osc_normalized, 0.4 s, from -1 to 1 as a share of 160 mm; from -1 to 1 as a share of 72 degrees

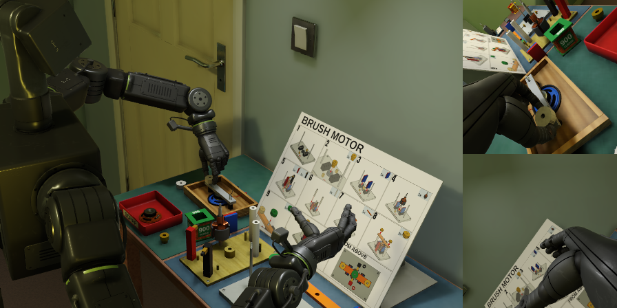R 506 -220 250, 42 89 16, 90 -43 1, 81, tips 13 -10 103, 18 89 104, 3 90 105, -11 90 102, -24 88 86. L 523 309 53, 0 1 -100, -7 100 1, 15, tips 13 -20 104, 12 -59 105, 5 -38 52, -8 -35 47, -18 -35 43. Base. Camera -99 -1059 884, 40 80 -45, 90 -45 0

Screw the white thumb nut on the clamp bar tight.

[-0.002, 0.000, 0.001, 0.000, 0.000, 0.000, -1.00, 0.000, 0.000, 0.000, 0.000, 0.000, 0.000, 0.000, 0.000, 0.000, 0.000, 0.000, 0.000, 0.000, 0.000, 0.000, -0.009, 0.009, -0.006, 0.006, 0.001, 0.505, 0.46, -0.007, 0.013, 0.000, 0.000, -0.011, 0.000, 0.000, 0.008, 0.052, 0.001, 0.000, 0.033, -0.002, 0.010, 0.026, 0.000, 0.000, 0.000]
